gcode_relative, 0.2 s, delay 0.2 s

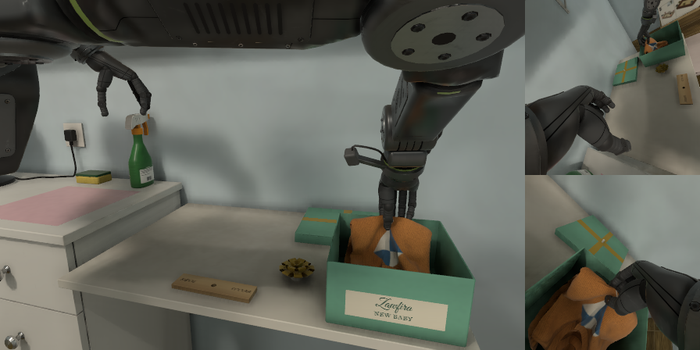R 534 -424 102, -7 -1 -100, 97 22 -7, 1, tips 12 36 102, 18 49 105, 4 50 105, -11 46 102, -23 47 92. L 382 72 312, 0 0 -100, -80 61 0, 59, tips 12 -3 105, 18 -75 106, 3 -75 105, -11 -76 103, -23 -77 91. Base. Camera -58 -512 326, 84 50 -22, 50 -86 -2

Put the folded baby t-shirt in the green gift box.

T1 G91 G1 X0.2 Y-0.5 Z-7.4 A0.0 B0.0 C0.0 S0.0
T2 G91 G1 X0.0 Y0.0 Z0.0 A0.0 B0.0 C0.0 S59.5
